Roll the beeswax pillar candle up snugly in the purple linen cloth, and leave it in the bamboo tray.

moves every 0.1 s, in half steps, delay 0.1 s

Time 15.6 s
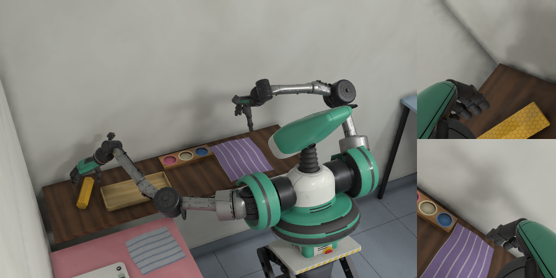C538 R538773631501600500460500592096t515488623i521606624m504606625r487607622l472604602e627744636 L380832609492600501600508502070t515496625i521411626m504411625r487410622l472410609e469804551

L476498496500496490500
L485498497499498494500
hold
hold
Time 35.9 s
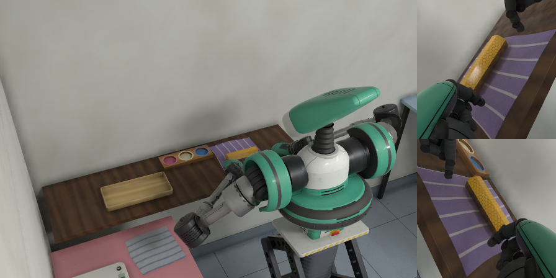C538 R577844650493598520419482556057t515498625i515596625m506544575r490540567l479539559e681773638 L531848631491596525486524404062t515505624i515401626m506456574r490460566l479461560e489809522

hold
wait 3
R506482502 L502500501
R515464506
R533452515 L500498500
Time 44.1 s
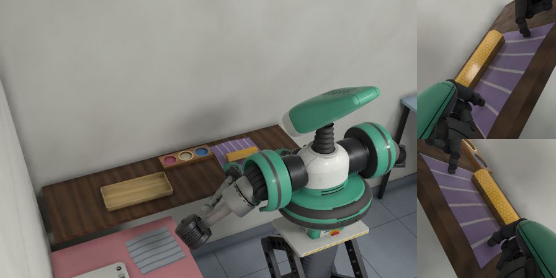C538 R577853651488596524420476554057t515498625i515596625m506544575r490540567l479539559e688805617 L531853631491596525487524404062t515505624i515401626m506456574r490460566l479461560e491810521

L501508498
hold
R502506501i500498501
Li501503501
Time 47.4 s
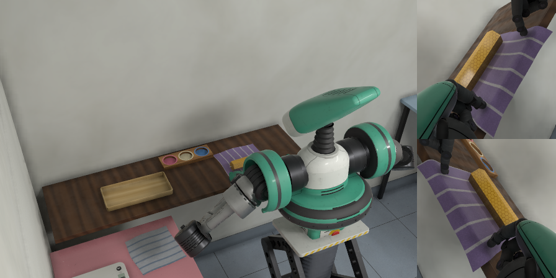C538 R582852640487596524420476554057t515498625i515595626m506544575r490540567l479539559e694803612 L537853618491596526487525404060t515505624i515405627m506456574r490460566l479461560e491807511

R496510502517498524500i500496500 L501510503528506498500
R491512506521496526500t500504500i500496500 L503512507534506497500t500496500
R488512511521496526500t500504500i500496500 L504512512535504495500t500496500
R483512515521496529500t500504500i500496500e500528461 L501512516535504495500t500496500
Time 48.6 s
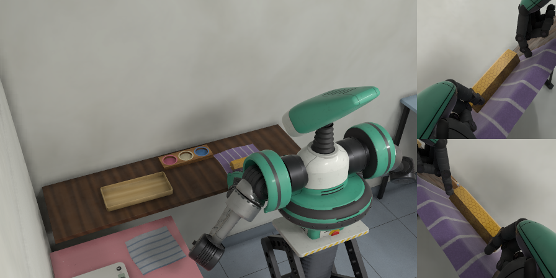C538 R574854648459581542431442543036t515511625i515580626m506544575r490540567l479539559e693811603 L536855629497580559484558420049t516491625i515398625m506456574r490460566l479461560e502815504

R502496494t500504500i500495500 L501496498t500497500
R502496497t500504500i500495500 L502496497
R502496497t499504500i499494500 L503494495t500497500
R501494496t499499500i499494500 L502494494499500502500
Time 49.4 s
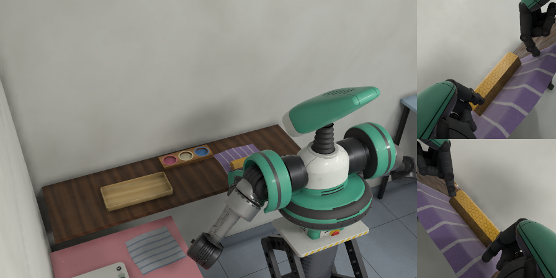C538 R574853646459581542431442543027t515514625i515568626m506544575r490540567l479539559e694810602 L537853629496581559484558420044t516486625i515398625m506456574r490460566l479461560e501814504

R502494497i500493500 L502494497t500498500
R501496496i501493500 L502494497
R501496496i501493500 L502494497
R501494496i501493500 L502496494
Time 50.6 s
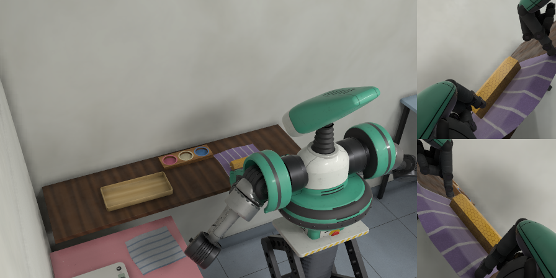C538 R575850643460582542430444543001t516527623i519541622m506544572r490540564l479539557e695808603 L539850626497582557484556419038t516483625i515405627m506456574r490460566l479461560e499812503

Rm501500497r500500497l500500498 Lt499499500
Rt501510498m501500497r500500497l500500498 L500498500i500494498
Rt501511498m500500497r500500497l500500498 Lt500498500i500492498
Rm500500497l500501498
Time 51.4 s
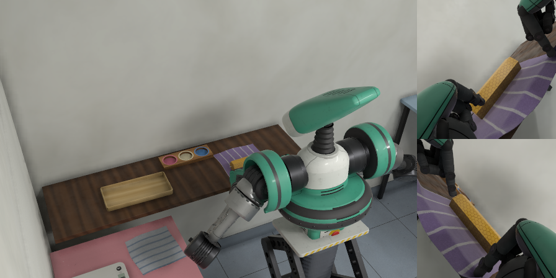C538 R575850644460582542430444543000t515530624i520542623m507544565r490541558l479541552e695808603 L539850626497582557484556419037t515480625i515400626m506456574r490460566l479461560e499812503

Rt501510497l500501499
hold
Rr500501499 Lt500499500
Lt500499500
Rr500502499
Lt500499500
Lt500499500
hold
Lt500500499i500502500
Lt500495499i500507502m500500498r500499498l500499498
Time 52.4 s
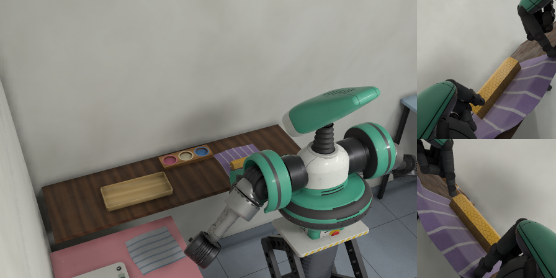C538 R575850644460582542430444543000t514530624i520542623m507545563r490543556l478542551e695808603 L539850626497582557484556419034t515477625i515400626m506456574r490460566l479461560e499812503

Lt500499500i500502500m500501500r499500500l500499500
Lm500500501
Lt500501500i500498498r500500501l500500501
Lt500499500i500502499
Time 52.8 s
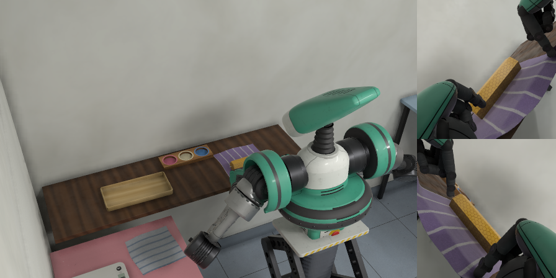C538 R575850644460582542430444543000t514530623i520542623m507545563r490543556l478542551e695808603 L539850626497582557484556419031t515476624i515404626m506457574r490460566l478460560e499812503

hold
Li500505500
Lt500499500i500505500
Lt500499500i500505500
Li500505500
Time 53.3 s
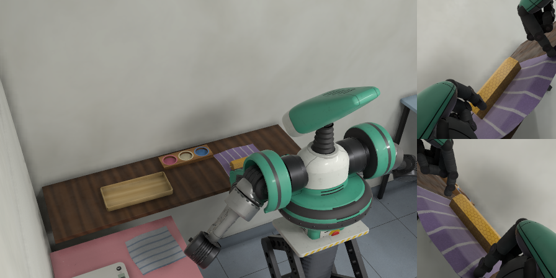C538 R575850644460582542430444543000t514530623i520542623m507545563r490543556l478542551e695808603 L539850626497582557484556419026t515474624i516410625m506456575r490460566l478461560e499812503

Lt500498500i500505500
Li500505500
Lt500498500i500505500
Lt500498500i500505500
Lt500498500i500505500
Lt500497500i500505500
Li500505500
Lt499497500i499505500
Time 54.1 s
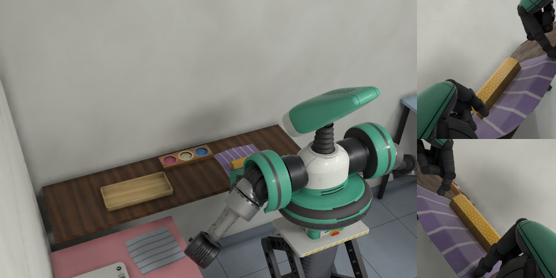C538 R575850644460582542430444543000t514531623i520542622m507545563r490543556l478542551e695808603 L539850626497582557484556419016t515470624i516422625m506456575r490460566l478461560e499812503

Li499505500
Lt500497500i500505500
Lt500497500i500505500
Lt500497500i500505500
Lt500497500i500505500
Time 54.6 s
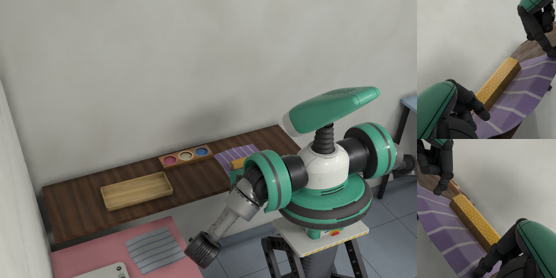C538 R575850644460582542430444543000t514531623i520542622m507545563r490543556l478542551e695808603 L539850626497582557484556419010t515467624i515428625m506456575r490460566l478461560e499812503

Lt500497500i500505500
Lt500496500i500505500
Lt500496500i500505500
Lt500496500i500505500
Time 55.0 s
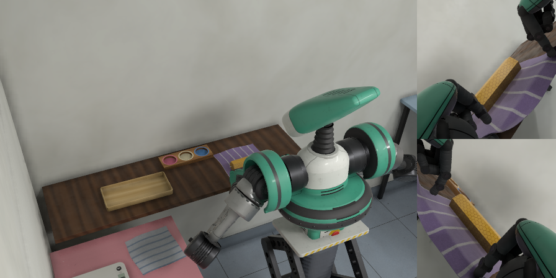C538 R575850644460582542430444543000t513531623i520542622m507545563r490543556l478542551e695808603 L539850626497582557484556419003t515463624i515434626m506456575r490460566l478461560e499812503

Lt500496500i500506500
Lt500496500i500506500
Lt500495500i501506500
Lt500500499i501506500
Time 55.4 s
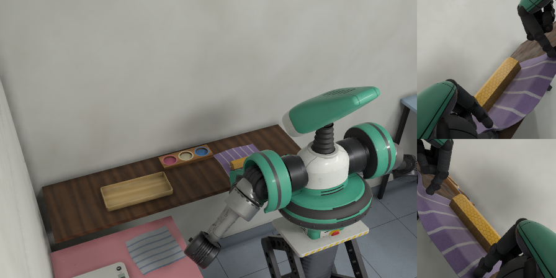C538 R575850643460582542430444543000t513531623i520542622m507545563r490543556l478542551e695808603 L539850626497582557484556419000t515459625i516441626m506456575r490460566l478461560e499812503

L500500500i501506500
Lt500501499i501506499
Li501507498
Lt500501500i501507498
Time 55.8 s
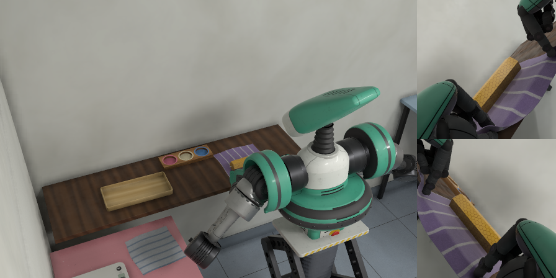C538 R575850644460582542430444543000t513531623i520542622m507545563r490543556l478542551e695808603 L539850626497582557484556419000t515460624i517446626m506456575r490460566l478461560e499812503

hold
hold
Li500503499
Lt501493498i501505498m500500499r500500499l501500499
Lt501488496i501509496m500500497r500500497l501500497
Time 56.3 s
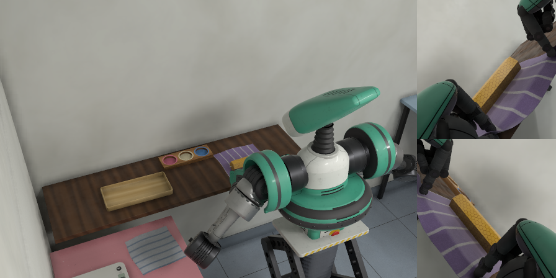C538 R575850644460582542430444543000t513531623i520542622m507545563r490543556l478542551e695808603 L539850626497582557484556419000t515463625i517449625m506456575r490460566l478461560e499812503

Lt501485495i502513495
Li502513495m500500497r500500497
Lm500500497r500500497l500500498
Lm500500497l500500498
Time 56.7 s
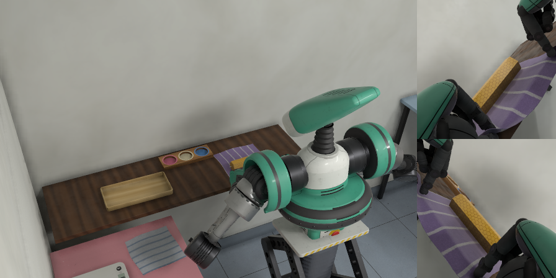C538 R575850644460582542430444543000t513531623i520542622m507545563r490543556l478542551e695808603 L539850626497582557484556419000t515462624i517449625m506456571r490460563l479461557e499812503

Lm500500497r500500497l501500498
Lm500500497r500500497l501499498
Lm500500497l500499498
Lm500500497r500499497l500500498
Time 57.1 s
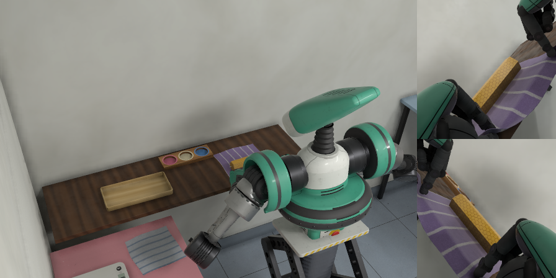C538 R575850644460582542430444543000t513531623i520542622m507545563r490543556l478542551e695808603 L539850626497582557484556419000t515462625i517449625m506456567r491460559l479460554e499812503

Lm500500497l500500498
Lm500500497l500499498
Lm500499498r499499499
hold
Lr499499499
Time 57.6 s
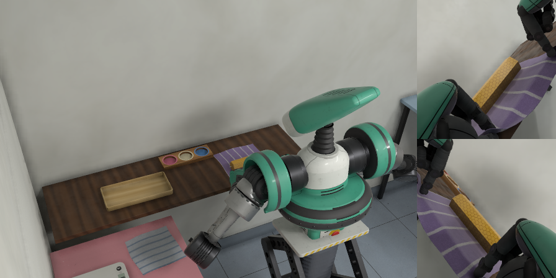C538 R575850644460582542430444543000t513531623i520542622m507545563r490543556l478542551e695808603 L539850626497582557484556419000t515462625i517449625m506455563r490458557l478459551e499812503

Lr500498499
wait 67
R495480507497500498500 L498480506497498501500
R491460516495502494500 L494460515493498500500
R487452533490502490500 L488452531487498498500
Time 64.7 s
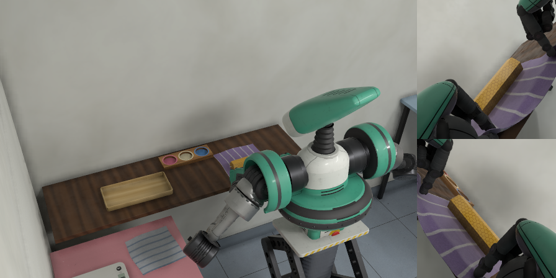C538 R575847644461583541429445544000t513531623i520542622m507545563r490543556l478542551e695808604 L538847627496583556484555418000t515462625i517449625m506455563r490457556l478459551e498811504

R480456547484500489500 L480454542481498496500
R476460559478498492500 L476458549478498490500
R474466562476498496500 L475464551479496485500
R475470561477500494500 L477472547479496488500
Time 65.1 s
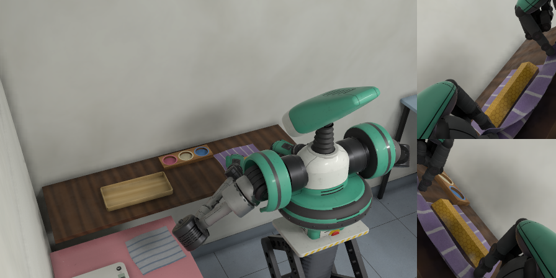C538 R571839654467589530426456550000t513531623i520542622m507545563r490543556l478542551e691803616 L534839635499590544488544411000t515462625i517449625m506455563r490457556l478459551e489807517

R476474552479500488500 L482476544477498494500
R479478544481500485500e458474551 L484478540475500497500
R481482538484500481500 L487482537476500500500
R485488533485500480500 L486488534474500502500
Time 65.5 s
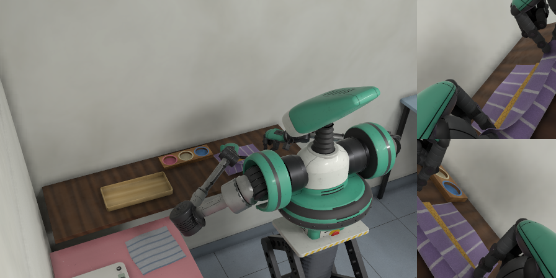C538 R566835664476596517422471555000t513531623i520542622m507545563r490543556l478542551e682798627 L530835644503596528491528405000t515462625i517449625m506455563r490457556l478459551e485804531

R485494529485500480500 L488494531476500503500
R485498529485500483500 L490498529479500502500
R485502529487500484500 L490504529479500502500
R486506527488500482500 L491506528479500502500
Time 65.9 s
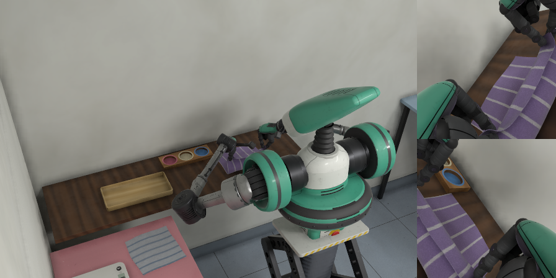C538 R563834670490599506419488557000t513531623i520542623m507545563r490543556l478542551e672795634 L527834650501599512491512401000t515462625i517449625m506455563r490457556l478459551e486803544

R487508525488502482500 L491506528479500502500
R489508524489502485500 L491508523482500502500
R489510519490500486500 L492510522484500501500
R490512518492500487500 L494512520484500501500
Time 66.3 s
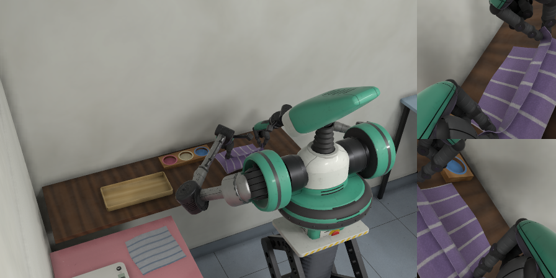C538 R561836675502600498418503558000t513531623i520542623m507545563r490543556l478542551e662794638 L525836655500600497491497400000t515462625i517449625m506455563r490457556l478459551e489802555

R491514516491500489500 L493512517484500501500
R493512514492500490500 L495512514486500503500
R494510513494500491500 L496510512489500502500
R493508510496500492500 L496510512492500502500
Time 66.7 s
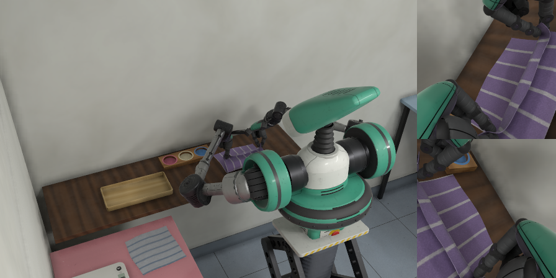C538 R559839678511599492419514557000t513531623i520542623m507545563r490543556l478542551e655793640 L524839658499599486491486401000t515462625i517449625m506455563r490457556l478459551e492801562

R494508508496500495500 L496506509494500501500
R497504505498500496500 L499504504
hold
hold
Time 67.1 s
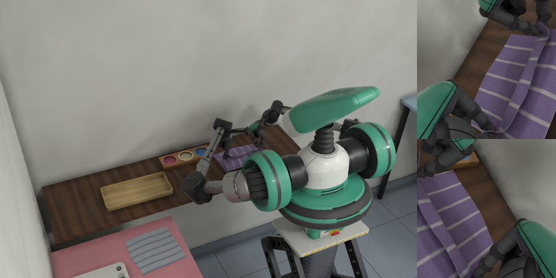C538 R558840680515598489420519557000t513531623i520542623m507545563r490543556l478542551e650792641 L523840659499598482491482402000t515462625i517449625m506455563r490457556l478459551e494801565

hold
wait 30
R500498500502500501500 L499498502i502512495
R501496503t503505499i499500499m500499503r500499502l500499501 L496496502t501493497i501504498m500501503r500501502l500500501
R499498504t502498501i497515503m500498507r500498506l501498505 L497496505t500505499i499490500m500502507r500502507l501502506
